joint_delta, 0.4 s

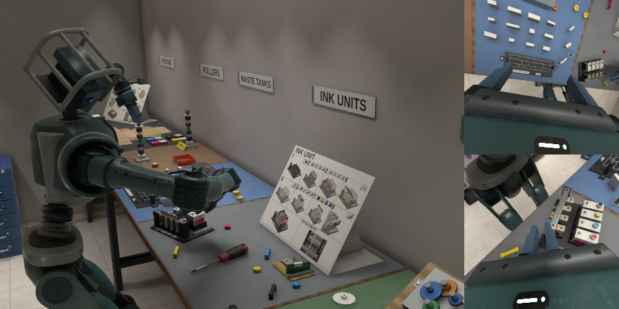R joints 81 54 -97 105 -44 78 -103, 319 -131 99, -58 56 -60, 63 77 10, 15. L joints -1 84 47 121 108 -111 35, 316 387 319, 33 -16 -93, -2 -99 16, 110. Torso joints 370. Base. Camera -112 -1585 703, 38 89 -27, 92 -40 -4

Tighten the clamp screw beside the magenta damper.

R589380478516367620416500 B500500500
